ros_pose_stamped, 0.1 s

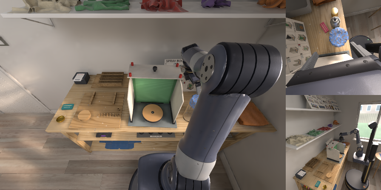R 499 -156 325, -2 -40 -92, -100 -7 6, 110. Base. Head 0 49. Camera 19 153 786, 66 0 -75, 0 -100 0
pose: {position: {x: 0.4985, y: -0.1556, z: 0.3253}, orientation: {x: 0.720, y: -0.663, z: 0.129, w: 0.159}}
gripper: {position: 0.1098}
base: {forward: 0.0000, left: 0.0000, turn_left: 0.000}
head: {pan: 0.001, tilt: 0.850}

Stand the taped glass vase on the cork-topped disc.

pose: {position: {x: 0.4800, y: -0.1645, z: 0.2996}, orientation: {x: 0.694, y: -0.678, z: 0.163, w: 0.179}}
gripper: {position: 0.1100}
base: {forward: 0.0000, left: -0.0001, turn_left: 0.000}
